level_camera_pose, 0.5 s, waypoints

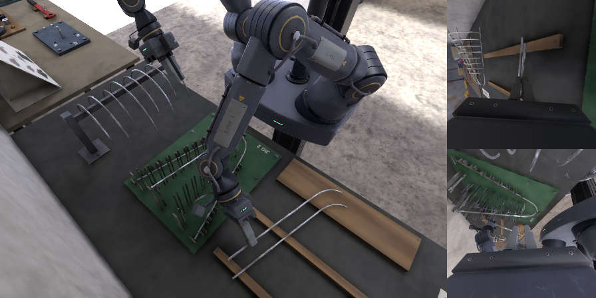R -142 458 598, 47 78 -41, 39 24 89, 12. L 61 637 176, 41 67 -62, -38 74 55, 4. Base. Camera 684, -1 81 59, 100 1 0
R465615399547578459539524589012 L515659294541567438462574555004 B500500500

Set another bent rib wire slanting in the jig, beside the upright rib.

L503643303521587456446548569000
